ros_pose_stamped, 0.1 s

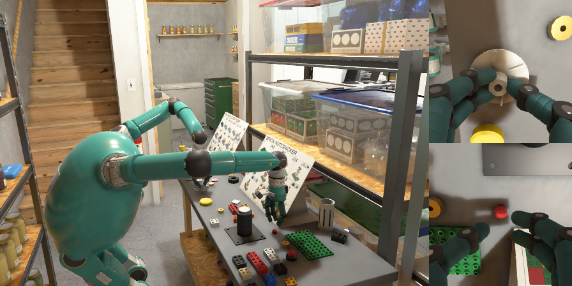R 605 -418 56, 0 1 -100, -9 100 1, 22, tips 0 -20 145, 12 19 146, -12 19 146. L 440 44 48, 0 0 -100, 100 0 0, 10, tips 0 14 145, 12 -12 146, -12 -13 146. Base. Camera 80 -1427 683, 27 92 -27, 96 -29 -3
right_pose: {position: {x: 0.6049, y: -0.4182, z: 0.0563}, orientation: {x: -0.046, y: 0.999, z: 0.004, w: 0.001}}
right_gripper: {position: 0.0223}
right_thumb: {thumb_x: 0.0000, thumb_y: -0.0200, thumb_z: 0.1450}
right_index: {index_x: 0.0115, index_y: 0.0193, index_z: 0.1465}
right_middle: {middle_x: -0.0115, middle_y: 0.0193, middle_z: 0.1465}
left_pose: {position: {x: 0.4405, y: 0.0440, z: 0.0482}, orientation: {x: -0.707, y: -0.707, z: 0.001, w: 0.002}}
left_gripper: {position: 0.0099}
left_thumb: {thumb_x: 0.0000, thumb_y: 0.0141, thumb_z: 0.1448}
left_index: {index_x: 0.0115, index_y: -0.0124, index_z: 0.1461}
left_middle: {middle_x: -0.0115, middle_y: -0.0133, middle_z: 0.1463}
base: {forward: 0.0000, left: 0.0000, turn_left: 0.000}

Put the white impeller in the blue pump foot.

right_pose: {position: {x: 0.6047, y: -0.4178, z: 0.0565}, orientation: {x: -0.046, y: 0.999, z: 0.004, w: 0.001}}
right_gripper: {position: 0.0224}
right_thumb: {thumb_x: 0.0000, thumb_y: -0.0203, thumb_z: 0.1451}
right_index: {index_x: 0.0115, index_y: 0.0197, index_z: 0.1466}
right_middle: {middle_x: -0.0115, middle_y: 0.0197, middle_z: 0.1466}
left_pose: {position: {x: 0.4439, y: 0.0889, z: 0.0700}, orientation: {x: -0.707, y: -0.707, z: 0.001, w: 0.002}}
left_gripper: {position: 0.0000}
left_thumb: {thumb_x: 0.0000, thumb_y: 0.0049, thumb_z: 0.1414}
left_index: {index_x: 0.0115, index_y: -0.0056, index_z: 0.1437}
left_middle: {middle_x: -0.0115, middle_y: -0.0059, middle_z: 0.1439}
base: {forward: 0.0002, left: -0.0002, turn_left: 0.000}
